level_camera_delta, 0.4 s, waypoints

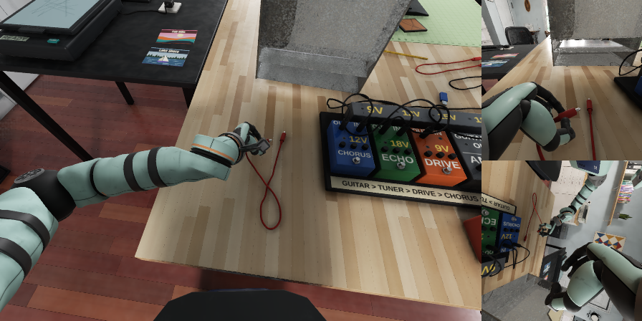R 411 172 316, -24 64 73, -95 0 -32, 14, tips 14 21 91, 14 58 92, 5 37 62. L 55 432 324, 65 74 14, 21 0 -98, 3, tips 15 -28 90, 16 -48 91, 5 -38 53. Base. Head -1 44. Camera 472, 0 84 54, 100 0 0

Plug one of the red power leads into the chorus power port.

R500500500500500500501t500500500i500500500m500500499 L501423500500500500498t501496499i501505497m500500500 B500500500
